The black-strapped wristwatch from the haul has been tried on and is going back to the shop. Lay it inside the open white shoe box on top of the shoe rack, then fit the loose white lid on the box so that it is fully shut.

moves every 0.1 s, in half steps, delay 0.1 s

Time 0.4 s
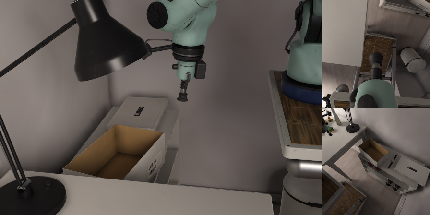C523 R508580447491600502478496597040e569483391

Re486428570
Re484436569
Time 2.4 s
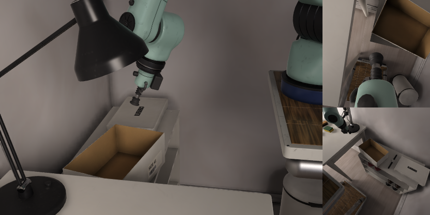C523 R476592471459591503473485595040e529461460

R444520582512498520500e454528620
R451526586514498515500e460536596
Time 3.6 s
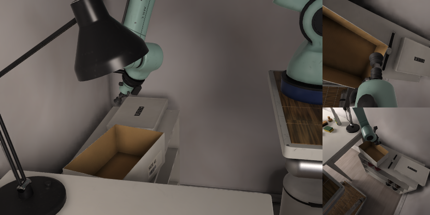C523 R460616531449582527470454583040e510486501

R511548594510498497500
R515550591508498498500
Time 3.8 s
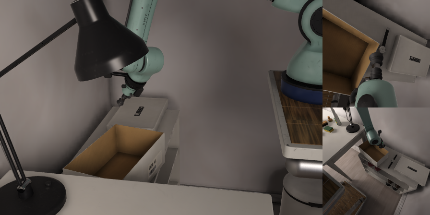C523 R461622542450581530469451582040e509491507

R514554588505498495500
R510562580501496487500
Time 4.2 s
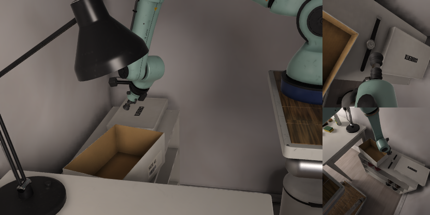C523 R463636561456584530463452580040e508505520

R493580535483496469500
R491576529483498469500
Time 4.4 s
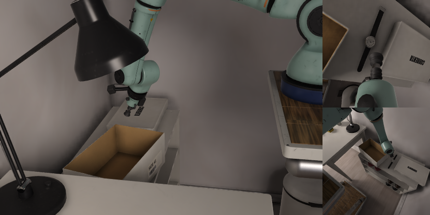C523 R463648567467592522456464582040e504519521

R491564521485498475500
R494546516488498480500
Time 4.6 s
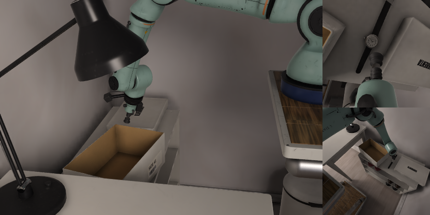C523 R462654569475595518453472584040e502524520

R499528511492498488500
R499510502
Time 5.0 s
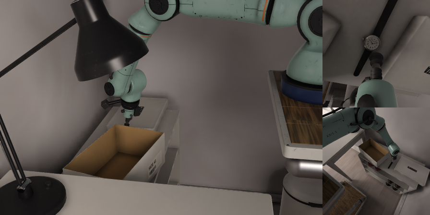C523 R461659571482598513450480584040e501535520

hold
hold
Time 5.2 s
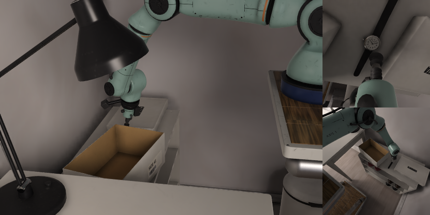C523 R461659571482598513450480584040e501535520

hold
R503496497
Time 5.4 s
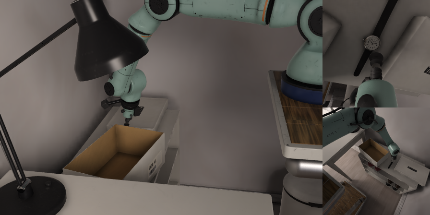C523 R461659571482598513450480584040e501535520

hold
R502496499
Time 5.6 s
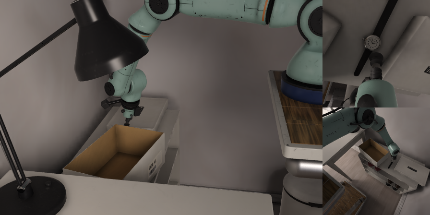C523 R461659571482598513450480584040e501534520

hold
hold
R499506498496500495500
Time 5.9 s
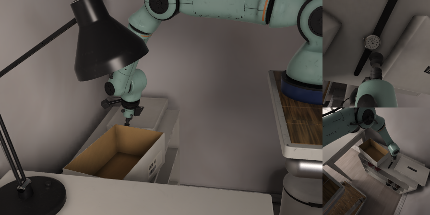C523 R461659571482598513450480584040e501534520

R498518499493500489460
R496530499489500484500e502552506
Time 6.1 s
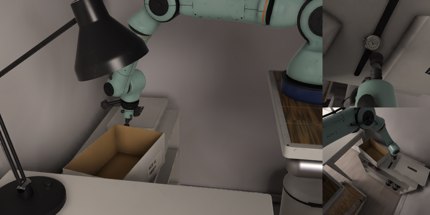C523 R461661571485598511450483585040e501536520

R496538501486502479500e507568511
R500542500488502480500
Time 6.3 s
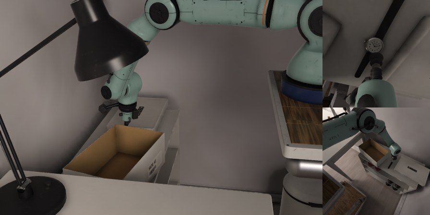C523 R460665571492599506449491586000e501541521

R499540498492500488500
R499530498495500495500
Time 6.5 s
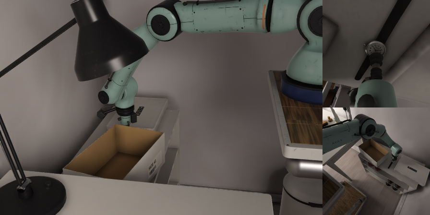C523 R460671571499600501449499586000e502553522

R500520500498500499500
R500508500
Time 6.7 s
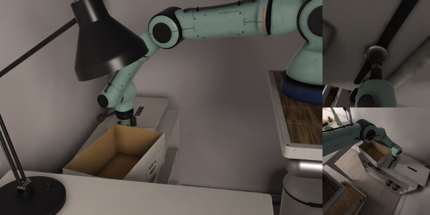C523 R460673571500600500449500586000e503555522

hold
hold
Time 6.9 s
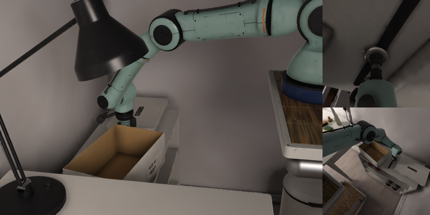C523 R460673571500600500449500586000e503557522

R501482498
R501462498
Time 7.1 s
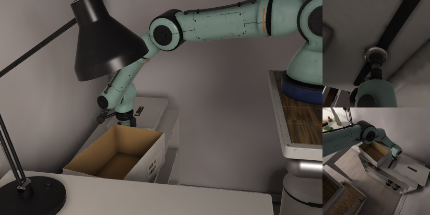C523 R460673571500600500449500586000e503557522

R500432500
R500408500
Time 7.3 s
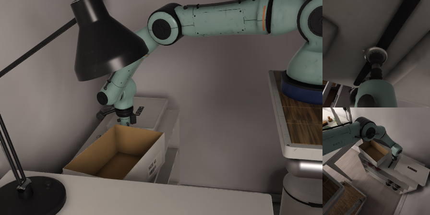C523 R460666571500600500449500586000e502548522

R500396494500496500500
R502394485500490500500
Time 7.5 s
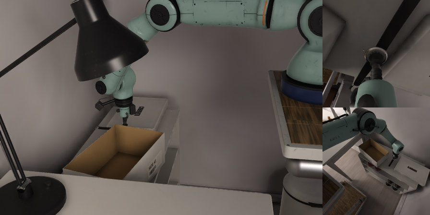C523 R460654571500600500448500585000e501537521

R502400470499482498500
R502416456499472498500
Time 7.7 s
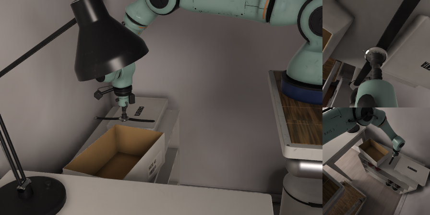C523 R460643568500600500442500582000e501525518

R504446445500466500500
R503470441500464500500
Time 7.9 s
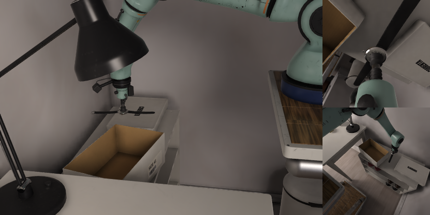C523 R460637562500600500432500574000e501517515

R502488439500464500500
R502498439499464498500
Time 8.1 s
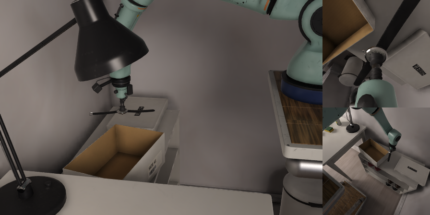C523 R460635557500600500425500566000e501515513

R502500439499462498500
R502498439500462500500
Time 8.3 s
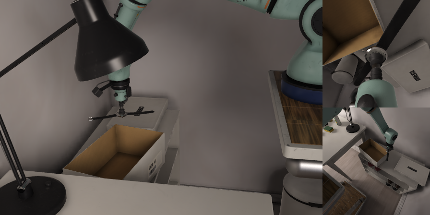C523 R460636550501600500416500554000e500512510

R502498439500464500500
R505500441500464500500
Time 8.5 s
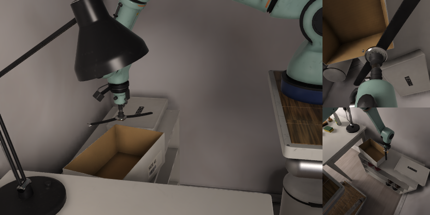C523 R460636543500600500409500541000e500510506

R505500441500462500500
R502498439500462500500e501484479
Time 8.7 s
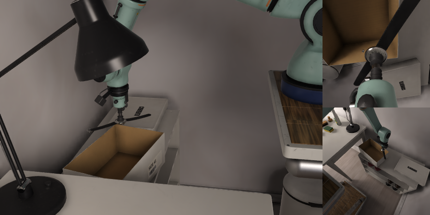C523 R460636535500600500403500524000e499508502

R502498439500464500500
R505500441498464501500
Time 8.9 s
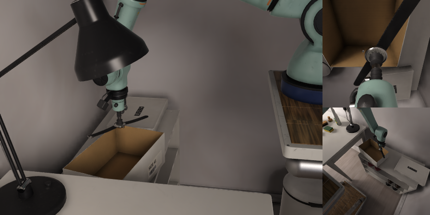C523 R460636530500600501401500513000e499507501

R503500441500462500500
R500498440500464500500
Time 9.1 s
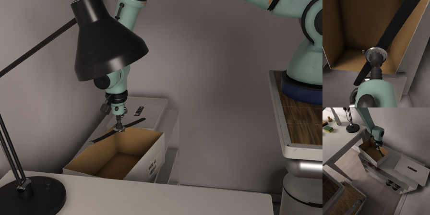C523 R461636523500600500400500499000e499505498

R503498441500466500500
R504498447500466500500
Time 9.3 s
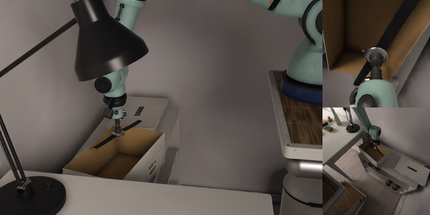C523 R460636515500600500402500482000e498504492

R503498458500474500500
R502500470500484500500
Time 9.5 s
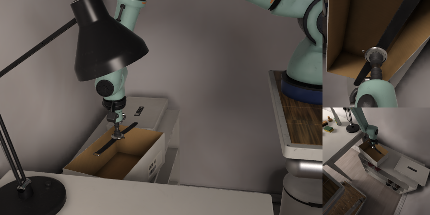C523 R461636511500600500404500473000e498503490

R500498485500490500500
hold
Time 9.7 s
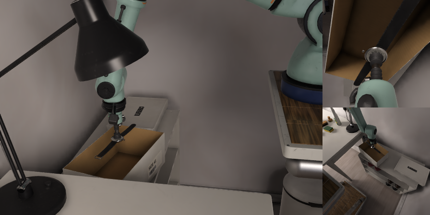C523 R461637508500600501406501467000e498503488

hold
R502498499
R502502499
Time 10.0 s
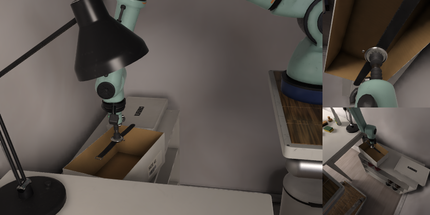C523 R461636508500600500406501467000e498503488

R502516499
R502536499
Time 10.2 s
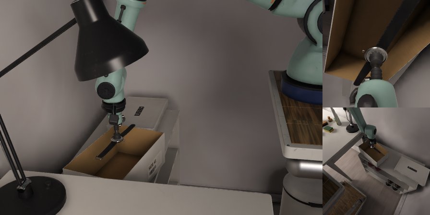C523 R461637508500600500406501467000e498503488

R502562499
R500582500
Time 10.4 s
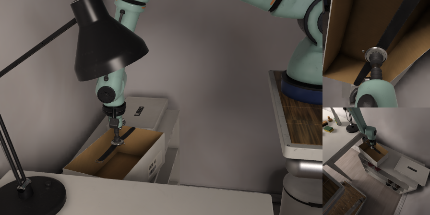C523 R461641508501600500406501467000e497507488

R500592500
R502594501
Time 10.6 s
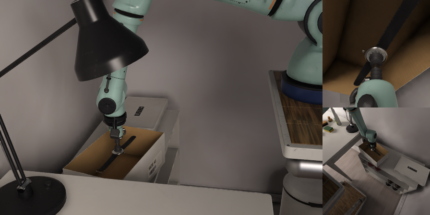C523 R460650508501600500406501467000e494515488

R502580501
R502564499
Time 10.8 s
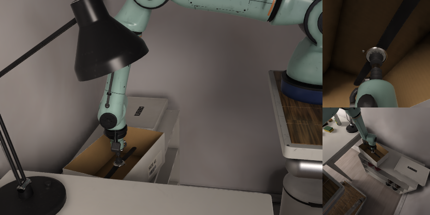C523 R461661508501600500406501467000e492525488

R502542499
R502524499
